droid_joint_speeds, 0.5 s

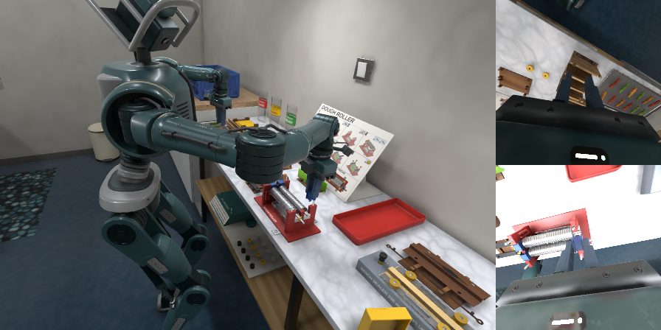R joints 92 44 -96 92 -89 85 32, 504 -222 154, 1 1 -100, 27 -96 -1, 18. L joints 109 97 -107 139 -90 93 73, 271 351 176, 1 0 -100, -50 86 0, 25. Torso joints 405. Base. Camera 187 -844 597, 16 86 -48, 99 -16 4

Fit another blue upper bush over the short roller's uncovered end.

[-0.02, -0.01, -0.01, 0.01, -0.02, -0.02, 0.02, 1.00, 0.00, 0.00, 0.00, 0.00, 0.00, 0.00, 0.00, 0.77, 0.000, 0.000, 0.000, 0.000]
